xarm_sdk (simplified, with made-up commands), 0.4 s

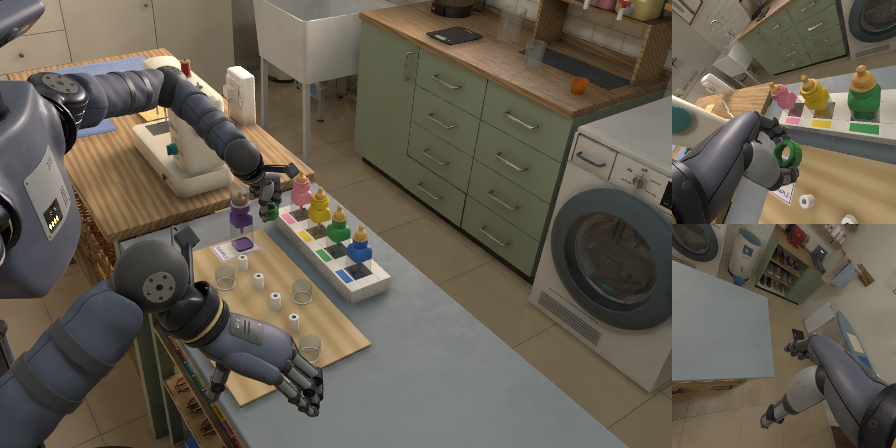R 474 -385 378, 0 0 -100, 100 0 0, 96, tips 15 -12 123, 21 106 124, 4 106 125, -13 107 122, -28 104 102. L 461 350 153, 1 0 -100, -32 -95 0, 39, tips 15 -18 124, 23 -72 125, 6 -73 125, -10 -40 60, -21 -40 54. Base. Camera 507 -902 987, 7 82 -57, 100 -6 4
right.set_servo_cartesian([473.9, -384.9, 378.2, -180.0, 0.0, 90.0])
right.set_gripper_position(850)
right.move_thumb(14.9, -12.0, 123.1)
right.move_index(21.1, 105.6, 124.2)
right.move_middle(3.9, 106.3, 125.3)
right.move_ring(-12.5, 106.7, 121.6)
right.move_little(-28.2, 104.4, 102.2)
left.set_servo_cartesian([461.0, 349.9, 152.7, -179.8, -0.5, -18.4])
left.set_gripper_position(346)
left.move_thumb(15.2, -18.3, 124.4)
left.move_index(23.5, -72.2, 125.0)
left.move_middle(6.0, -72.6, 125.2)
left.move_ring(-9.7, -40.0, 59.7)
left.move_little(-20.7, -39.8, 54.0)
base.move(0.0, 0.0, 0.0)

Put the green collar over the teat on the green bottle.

right.set_servo_cartesian([474.1, -384.9, 378.1, -180.0, 0.0, 90.0])
left.set_servo_cartesian([514.3, 343.6, 219.1, -179.9, 0.2, 8.4])
left.set_gripper_position(214)
left.move_thumb(15.8, -29.6, 122.6)
left.move_index(22.7, -67.4, 124.1)
left.move_middle(6.0, -66.9, 123.2)
left.move_ring(-9.7, -41.0, 56.7)
left.move_little(-20.7, -39.9, 52.0)
base.move(-0.1, 0.0, 0.0)
